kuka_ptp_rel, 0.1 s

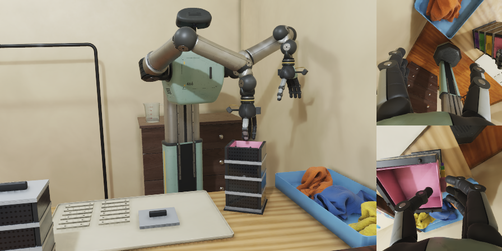R joints 112 -3 -115 95 -63 19 54, 467 68 291, 2 -2 -100, -70 71 -2, 26, tips 0 -23 144, 23 21 146, 0 21 146, -23 21 146. L joints 161 63 -142 129 -85 30 -106, 384 357 444, 0 0 -100, 34 -94 0, 126, tips 0 76 145, 23 -74 147, 0 -74 147, -23 -74 147. Torso joints 839. Base. Camera 1738 -784 607, -90 40 -17, 41 91 -3

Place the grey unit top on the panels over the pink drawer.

R: PTP_REL {A1 1.72, A2 3.07, A3 0.15, A4 2.77, A5 -0.37, A6 0.56, A7 -2.58}
R: GRIP(20.2)
R: SET_thumb({thumb_x 0.0, thumb_y -7.8, thumb_z 3.2})
R: SET_index({index_x 0.0, index_y 4.3, index_z 2.2})
R: SET_middle({middle_x 0.0, middle_y 4.3, middle_z 2.2})
R: SET_ring({ring_x 0.0, ring_y 4.3, ring_z 2.2})
